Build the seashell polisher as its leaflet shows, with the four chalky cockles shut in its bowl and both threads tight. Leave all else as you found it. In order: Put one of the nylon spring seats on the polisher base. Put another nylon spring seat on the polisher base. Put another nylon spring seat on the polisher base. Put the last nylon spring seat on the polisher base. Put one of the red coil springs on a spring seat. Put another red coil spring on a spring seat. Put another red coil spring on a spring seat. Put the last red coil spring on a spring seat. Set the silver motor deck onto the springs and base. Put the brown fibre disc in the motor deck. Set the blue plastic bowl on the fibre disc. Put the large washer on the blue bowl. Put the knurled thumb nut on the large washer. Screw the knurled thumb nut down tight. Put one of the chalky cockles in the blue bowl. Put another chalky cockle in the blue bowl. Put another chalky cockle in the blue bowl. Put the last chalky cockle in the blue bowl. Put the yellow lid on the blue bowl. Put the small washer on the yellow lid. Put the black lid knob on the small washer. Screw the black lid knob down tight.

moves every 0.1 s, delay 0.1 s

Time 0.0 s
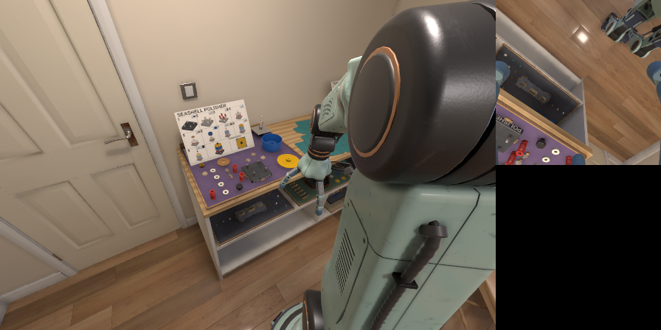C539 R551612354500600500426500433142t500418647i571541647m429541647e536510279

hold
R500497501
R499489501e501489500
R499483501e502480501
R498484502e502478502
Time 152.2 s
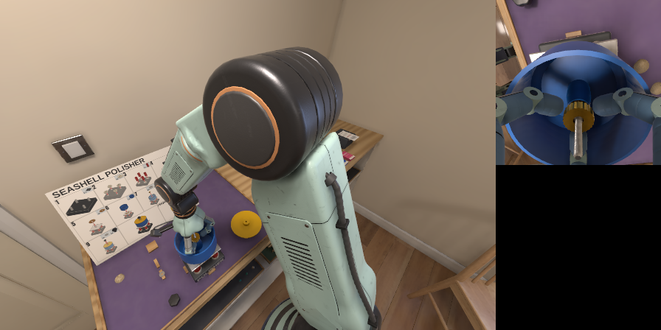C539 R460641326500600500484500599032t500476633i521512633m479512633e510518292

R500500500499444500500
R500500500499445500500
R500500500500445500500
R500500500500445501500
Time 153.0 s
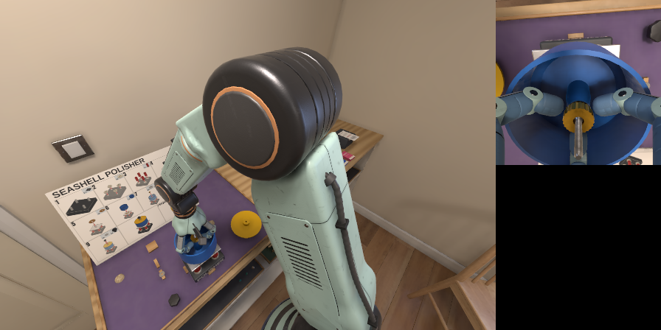C539 R460642326500600499403500474032t500476633i521512633m479512633e510518292

R500500500500444501500
R500500500500446500500
R500500500500444500500
R500500500499445500500
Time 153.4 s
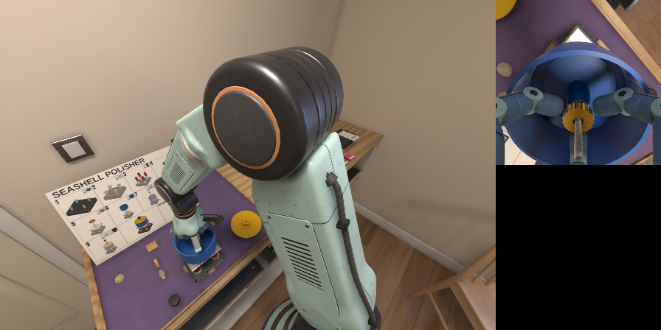C539 R460642326500600500456500410032t500476633i521512633m479512633e510518292

R500500500499445500500
R500500500500444501500
R500500500500445501500
R500500500500448500500
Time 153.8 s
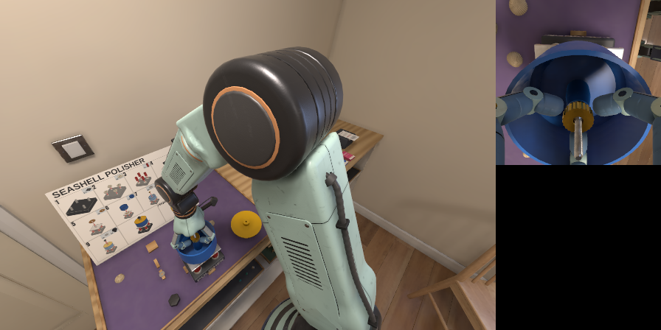C539 R460642326500600500537500407032t500476633i521512633m479512633e510518292

R500500500500469500500
R500500500500489500500
R500500500500498500500
hold
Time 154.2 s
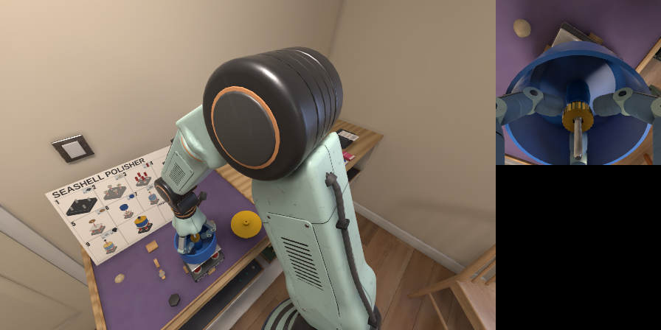C539 R460642326500600500569500428032t500476633i521512633m479512633e510518292

hold
R500500500500502500500t500506500i495498500m505497500
hold
R500500500500502500500i495497500
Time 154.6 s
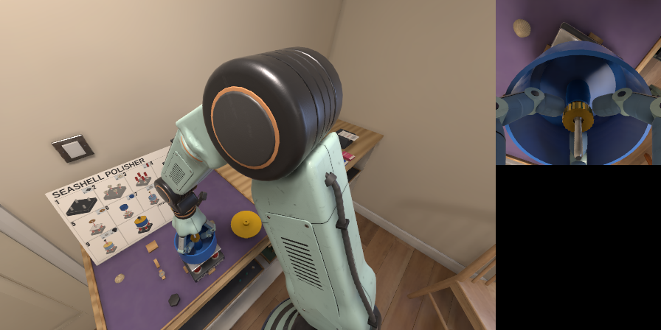C539 R460642326500600500569500427028t500478633i519511633m481511633e510518292

R500500500500506500500t500500499i499499499m501499499
R500500500500525500500t500502497i496497496m505497496
R500500500500545500500t500505496i492496494m508495494
R500500500500554500500i491496494m508495494
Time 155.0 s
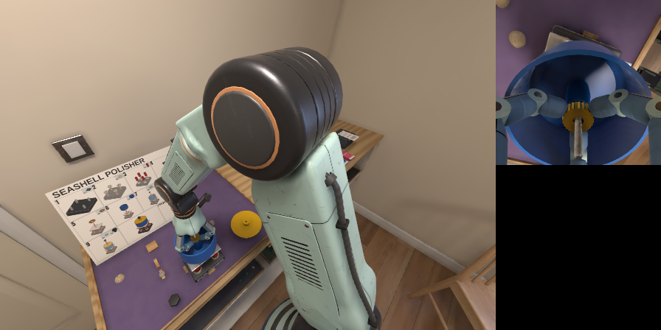C539 R460642326500600500555500417025t500479632i518510633m483510633e510518292

R500499500501556499500i492496495
R500499500501555499500
R500499500500555500500
R500499500500555500500m507495496
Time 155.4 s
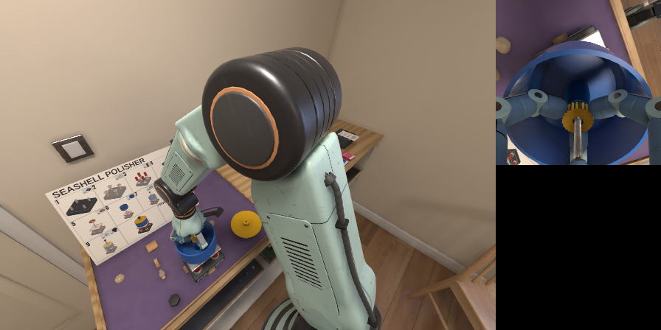C539 R460642326500600500467500406023t500480632i517509632m484510632e510518292

R501499500500556500500t500505497
R501499500500555500500
R500499500500555499500
R500499500500554499500
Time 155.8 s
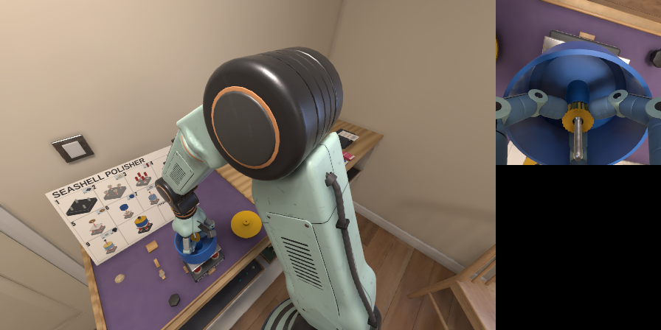C539 R460642326500600500407500462023t500480632i517510632m483510632e510518292

R501499500501555500500
R501499500501556500500
R500499500500555500500
R500499500500555500500
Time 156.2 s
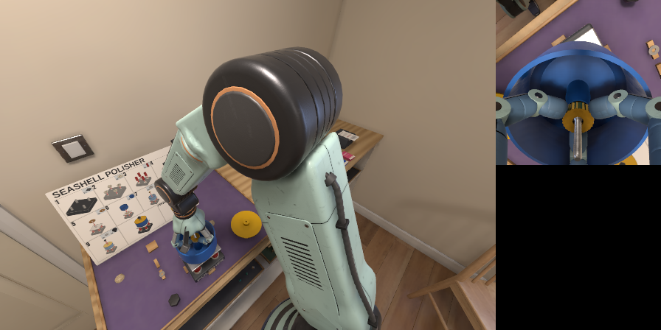C539 R460642326500600500410500543023t500480632i517510632m483510632e510518292

R500499499500555500500
R500499499500555500500
R501499500500555499500
R500499500500556499500
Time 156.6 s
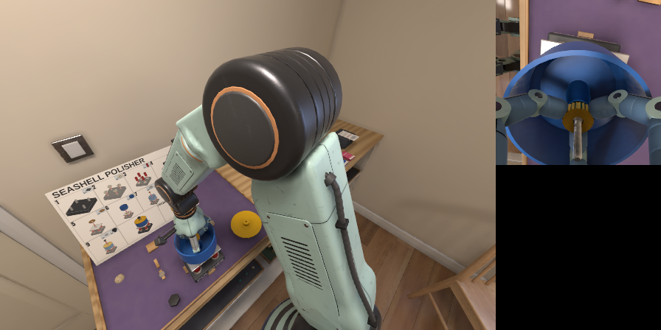C539 R460642326500600500472500596023t500480632i517510632m483510632e510518292

R500499499501555500500
R500499499501555500500
R500499500500556500500
R500499500500555500500
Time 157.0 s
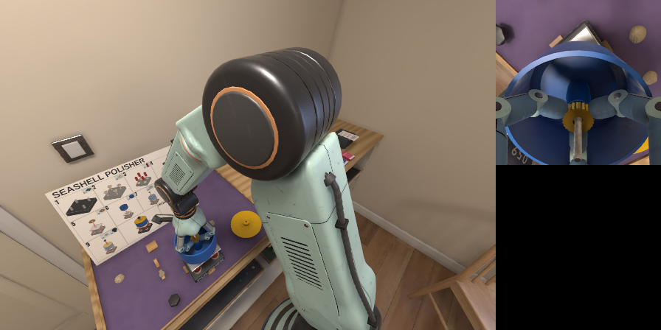C539 R460642326500600500552500585023t500480632i517509632m483510632e510518292

R500499499501555499500
R500499500501555499500
R500499500500555500500
R500499500500555500500
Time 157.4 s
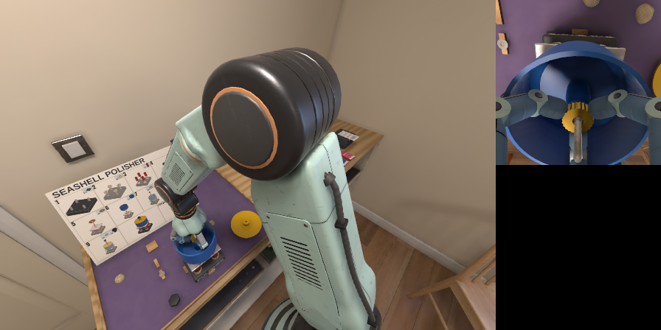C539 R460642326500600500596500528023t500480632i517509632m483510632e510518292

R500499500501551499500i493496496m507494495
R500499500501532499500
hold
hold
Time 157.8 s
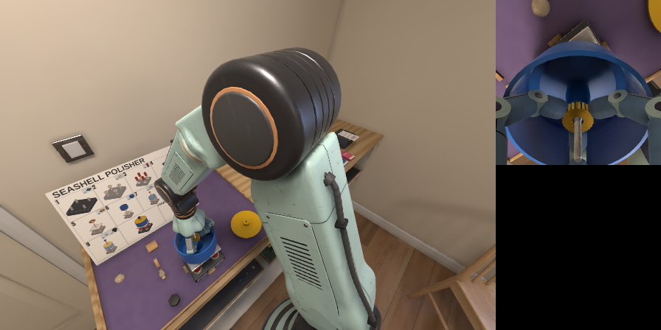C539 R460642326501600500591499459023t500480632i517509632m483509632e510518292

R500499500500500500500
hold
Rt500504498i495497497m505496496
R500499500500498500500t500501499i498499499m502499499
R500499500500493500500t500499500i501500500m499500500
R500500500500474501500t500497500i503502500m497502500
